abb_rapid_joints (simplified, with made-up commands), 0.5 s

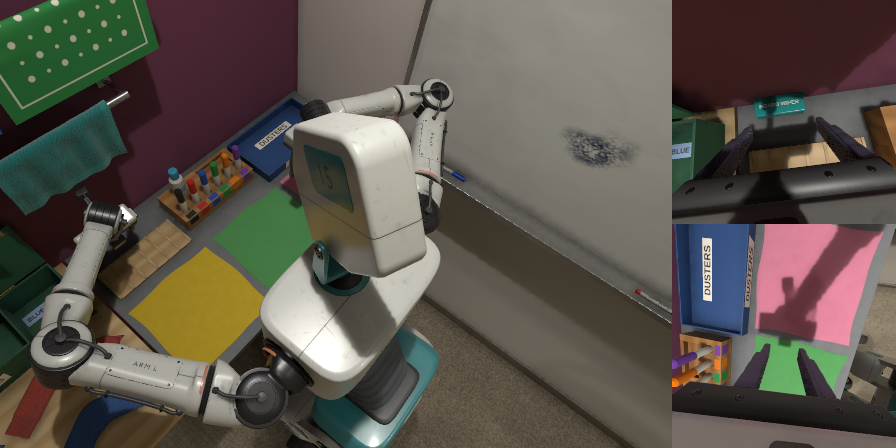R joints 115 64 -99 128 -80 90 -27, 378 -252 866, 14 0 -99, -99 0 -14, 51. L joints 104 32 -113 83 -98 60 55, 647 192 796, 45 0 -90, 0 -100 0, 117. Torso joints 207. Base. Camera -84 300 1799, 27 -46 -85, -78 -62 8
T_ROB_R: MoveAbsJ [115.3,64.0,-99.0,127.7,-80.2,90.4,-27.1], v10, fine, tool0;
T_ROB_R: g_MoveTo 50.7;
T_ROB_L: MoveAbsJ [104.2,32.2,-112.6,82.6,-97.8,60.2,54.7], v10, fine, tool0;
T_ROB_L: g_MoveTo 116.5;
Set_torso [206.5];
Set_base [0.0,0.0,0.0];

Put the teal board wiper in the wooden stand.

T_ROB_L: MoveAbsJ [103.1,31.5,-112.6,80.2,-98.5,58.7,53.7], v30, fine, tool0;
